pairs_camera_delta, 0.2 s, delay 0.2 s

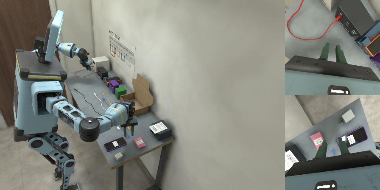R -90 262 1262, 0 94 34, -96 10 -27, 36. L -538 -258 1916, 8 59 80, 91 29 -30, 22. Base. Camera 1907, 7 -82 -57

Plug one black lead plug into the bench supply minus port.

R: position x=+0 y=-1 z=-1 rotation rx=+0.0 ry=+0.1 rz=-0.2 | L: position x=-37 y=+44 z=-70 rotation rx=+1.7 ry=-20.6 rz=-14.7 | base forward=+0 left=+0 turn_left=+0.0
